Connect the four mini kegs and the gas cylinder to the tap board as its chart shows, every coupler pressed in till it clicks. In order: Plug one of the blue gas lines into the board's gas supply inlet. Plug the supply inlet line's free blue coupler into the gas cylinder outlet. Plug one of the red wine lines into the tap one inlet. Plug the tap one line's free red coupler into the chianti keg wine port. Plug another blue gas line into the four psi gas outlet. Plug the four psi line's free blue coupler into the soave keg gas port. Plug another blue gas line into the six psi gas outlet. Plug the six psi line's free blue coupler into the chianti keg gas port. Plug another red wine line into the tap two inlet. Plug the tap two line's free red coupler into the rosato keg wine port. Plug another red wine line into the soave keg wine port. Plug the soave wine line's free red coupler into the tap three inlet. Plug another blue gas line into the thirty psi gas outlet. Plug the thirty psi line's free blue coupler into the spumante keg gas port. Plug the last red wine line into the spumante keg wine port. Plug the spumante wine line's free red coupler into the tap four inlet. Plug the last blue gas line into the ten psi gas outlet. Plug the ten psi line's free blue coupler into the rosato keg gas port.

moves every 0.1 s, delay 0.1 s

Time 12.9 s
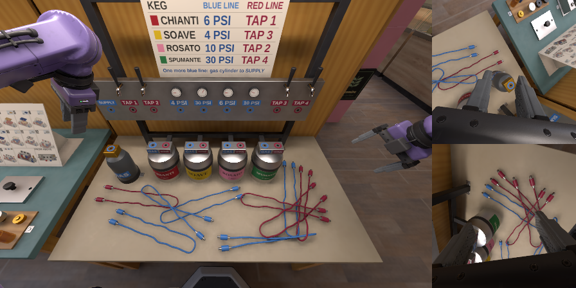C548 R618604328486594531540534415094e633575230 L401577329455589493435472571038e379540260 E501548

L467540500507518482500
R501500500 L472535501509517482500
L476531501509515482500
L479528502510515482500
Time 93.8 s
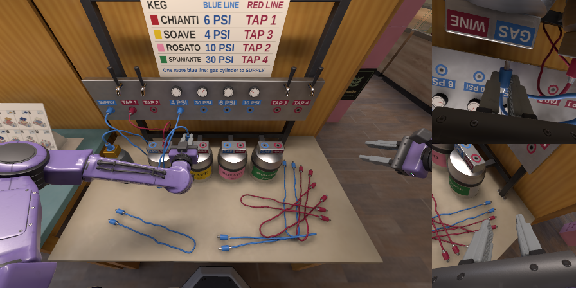C548 R617601331469565570546446571038e629581210 L471618365501515599400500501017e398571294 E501548

hold
hold
hold
hold
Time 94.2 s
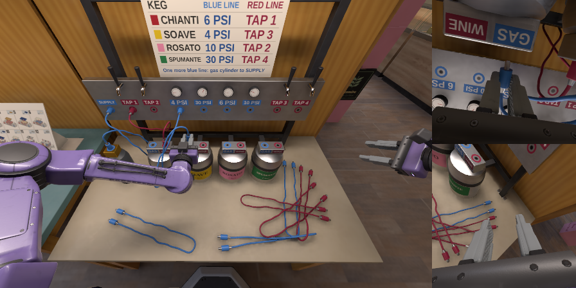C548 R617601331469565570546446570038e629581210 L471619365501515599400501501017e398571295 E501548

L500504500
L500508500501500501500
L500511500
L500509501
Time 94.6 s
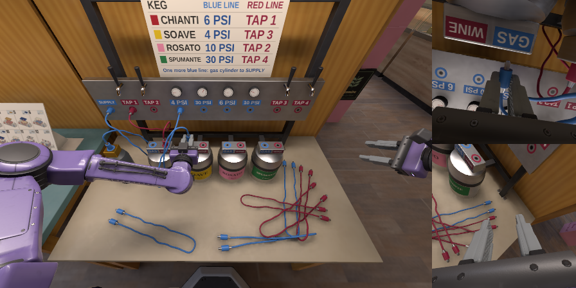C548 R617601331469564570546446570038e629581210 L471620365501514599400500501017e399571295 E501548

L500508500
L500506500
L500506499
L500505500
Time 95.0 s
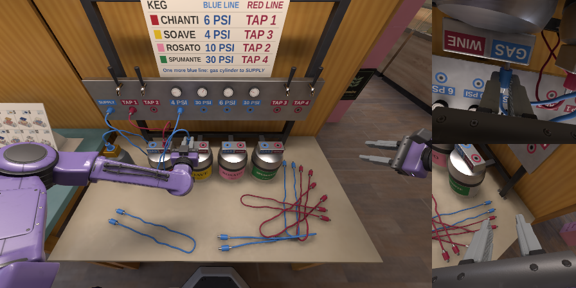C548 R617601331469565570546446571038e629581210 L471623365501514599400500501017e400573296 E501548

L500504500
hold
hold
hold
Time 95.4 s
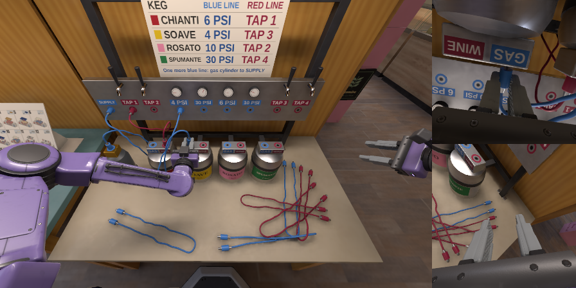C548 R617601331469564570546446570038e629581210 L471624365501513599400500501017e400573296 E501548

L500504500498500500500
L499506500e498504500
L499508500e499506499
L499508499498500500500
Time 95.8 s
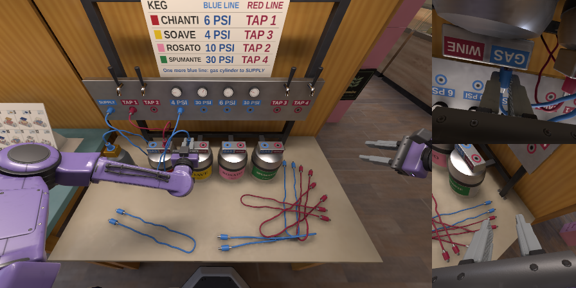C548 R617601331469564570546446570038e629581210 L471625365501514599400500501017e400574296 E501548

L499509499497500500500
L499511499496500501500
L499513499
L498514499495500501500
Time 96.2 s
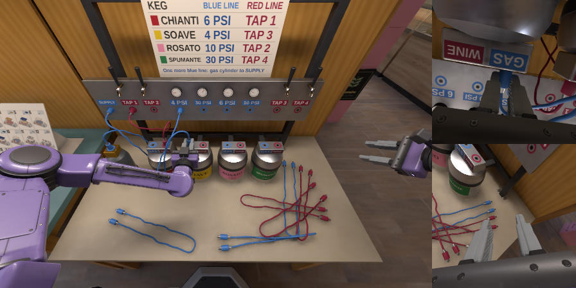C548 R617601331469564570546446570038e629581210 L471626366501514599400500501017e400575296 E501548

hold
L498510499496500500500
L499505499498500500500
L500501499500500500500
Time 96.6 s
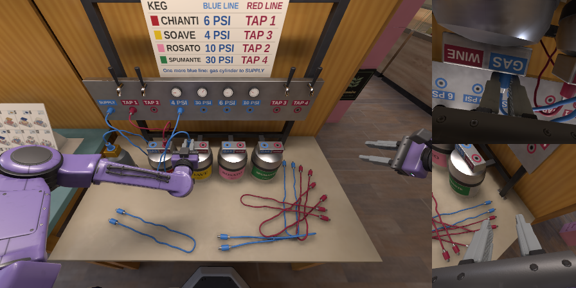C548 R617601331469564570546446570038e629581211 L471626366501515599400500501017e400575297 E501548

L500500500
hold
hold
hold
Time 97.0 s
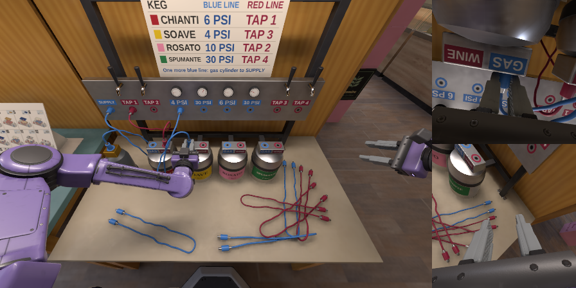C548 R617601331469565570546446571038e629581210 L471626365501514599400500501017e400575296 E501548

hold
L500500499500500500521
hold
hold
hold
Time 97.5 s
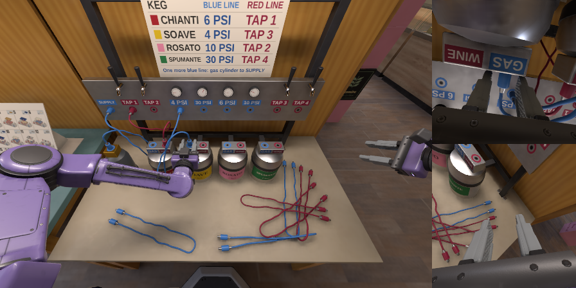C548 R617601331469564570546446570038e629581210 L471626365501514599400500501038e400575296 E501548

L500500496
L501499489
L502501478497498499500
L504504467493495498500e503500502
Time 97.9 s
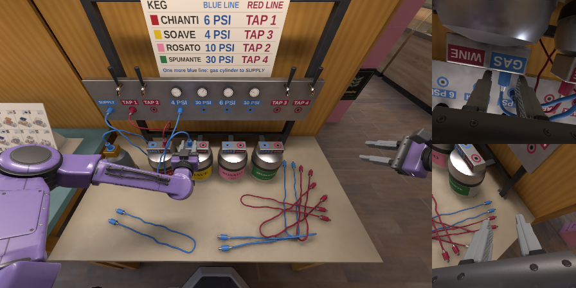C548 R617601331469565570546446571038e629581210 L471626361501515599400500501038e400574296 E501548

L504510459486491496500e507501504
L503516456480486492500e510502506
L499519457477481487500e509506505
L495520459477477483500
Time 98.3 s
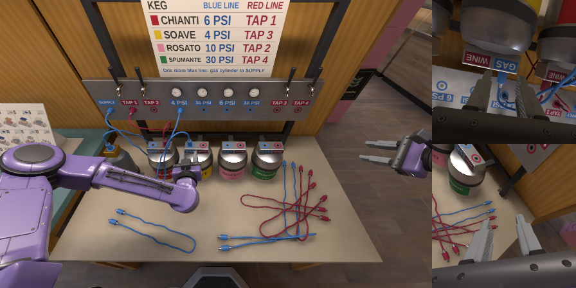C548 R617601331469564570546446570038e629581210 L472631346489536593401508485038e403575297 E501548

L491518463481475480500
L487516467485474478500
L485514471490472476500
L483513475494471476500
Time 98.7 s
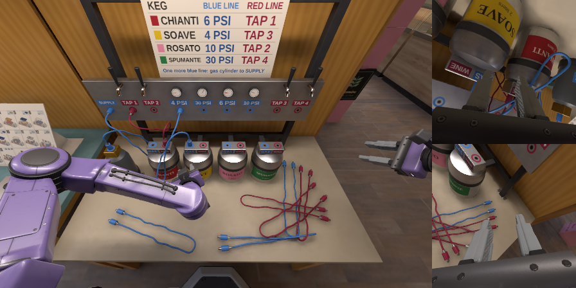C548 R617601331469565570546446571038e629581210 L468637334475559577416527452038e402580297 E501548

L482512478497471476500e487520490
L480511481499470477500
L479510483501470477500
L479509485503470478500
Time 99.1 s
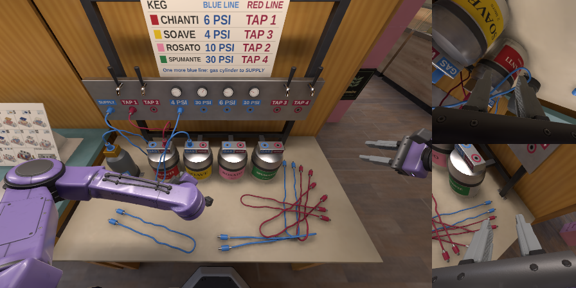C548 R617601331469564570546446571038e629581210 L461641327468569565451546426038e397586293 E501548

L479509486505469479500
L479508487506469480500e484517483
L478508488506469481500
L477508489507469482500
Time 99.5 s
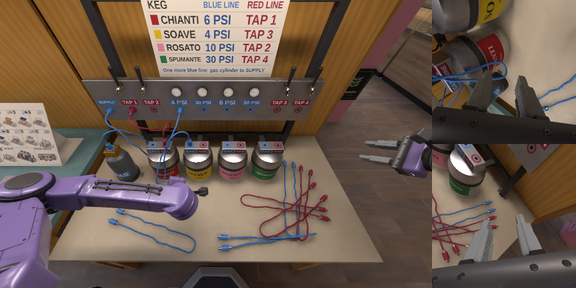C548 R617601331469564570546446571038e629581210 L455644322464574557490558419038e392590288 E501548

L477507490508468482500
L477507490509468483500
L477507491509468483500
L476507492510468484500
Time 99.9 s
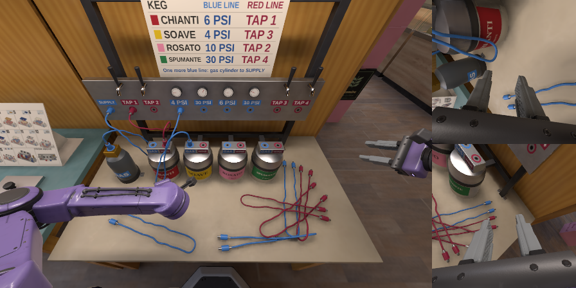C548 R617601331469564570546446571038e629581210 L445647318459578548540562433038e385596279 E501548

L476507492511468485500e486511477
L476507492511468486500e487511476
L476508492511468486500
L476507493512467486500
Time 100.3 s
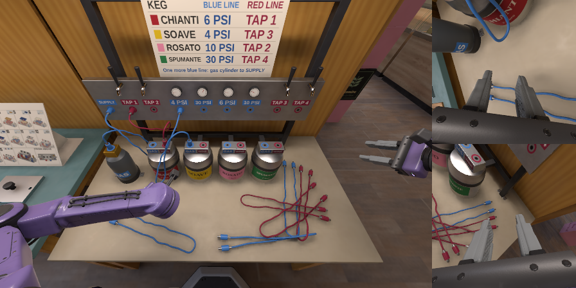C548 R617601331469564570546446571038e629581210 L437649315456580541573558465038e380599271 E501548

L476508494512467487500
L476507494513467488500
L476507494513467489500
L476507494513467489500
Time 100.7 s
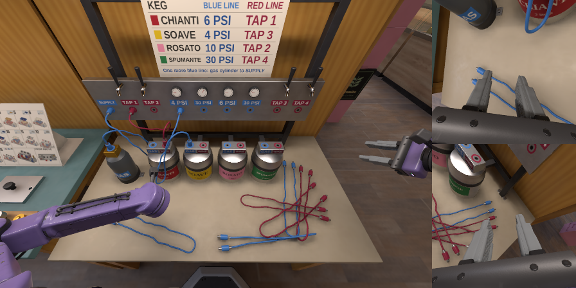C548 R617601331469564570546446571038e629581210 L428652313453581535588548507038e376600263 E501548

L475508494514467489500
L475508495514467490500e492501479
L476509495514467491500
L476509495514467491500
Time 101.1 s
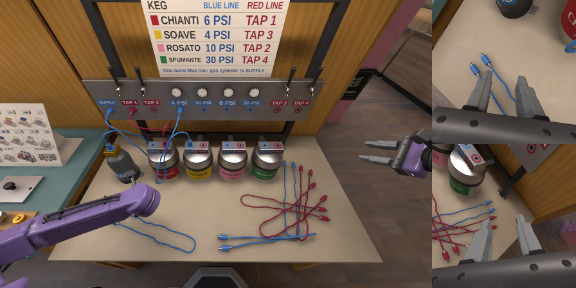C548 R617601331469564570546446571038e629581210 L419655311451582529581531550038e373600256 E501548

L476510495515467492500
L476510495515466493500
L478510496515468494500
L481510497513472495500
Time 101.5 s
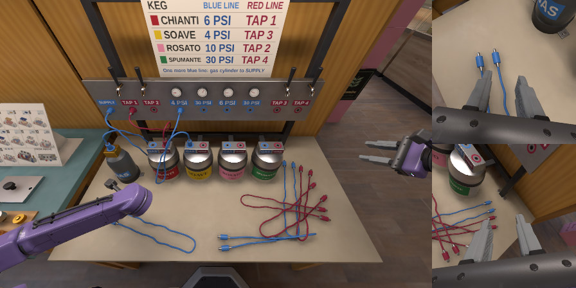C548 R617601331469564570546446571038e629581210 L411658309448582524558514580038e371599252 E501548

L484512498510478496500
L487513498507485497500
L491511499
hold
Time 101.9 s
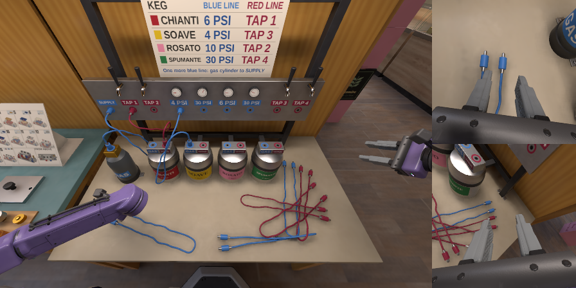C548 R617601331469565570546446571038e629581210 L405663309446582520535500594038e370599248 E501548

L499502500500499500500
hold
hold
hold
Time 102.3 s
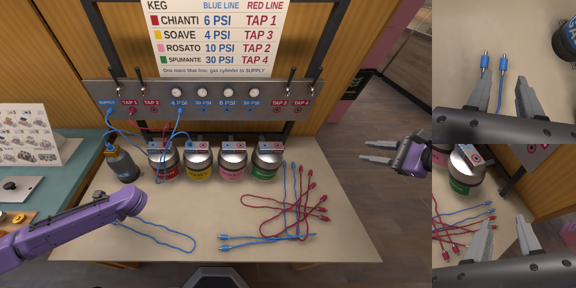C548 R617601331469565570546446571038e629581210 L405663309446582520534500594038e370599248 E501548

L495506502501500501500
L489512504501500502500
L482521506502500506500
L479526508503499509500
L480529507504499509500
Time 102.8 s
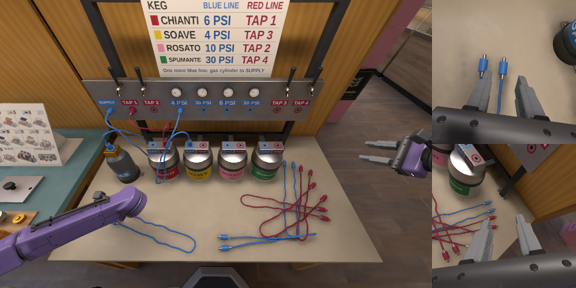C548 R617601331469564570546446570038e629581210 L402667310444580520534500594038e370600248 E501548

L485528506503500507500
L491523503
L495518502
L497512501
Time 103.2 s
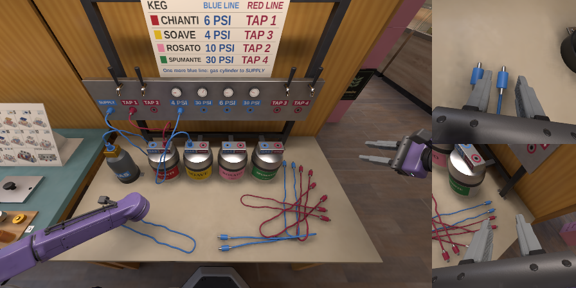C548 R617601331469565570546446571038e629581210 L396678312436573523533500594038e373605249 E501548

L499508500
L500504500
hold
hold
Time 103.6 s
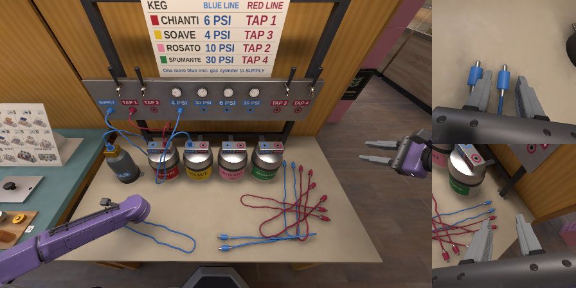C548 R617601331469565570546446571038e629581210 L395681313436573523534500594038e374606249 E501548

L500500500500500500462
hold
hold
hold
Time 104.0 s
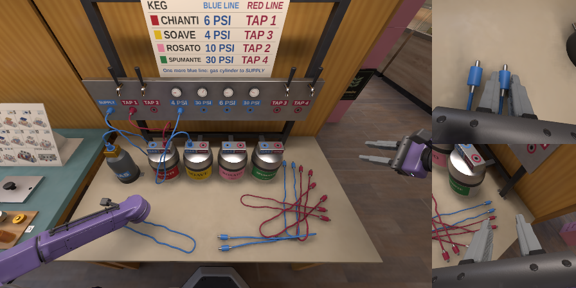C548 R617601331469564570546446570038e629581210 L395681313436573523534500594017e374606249 E501548

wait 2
L501492499
L504483499
L511470499500501499500
L520461499500503498500
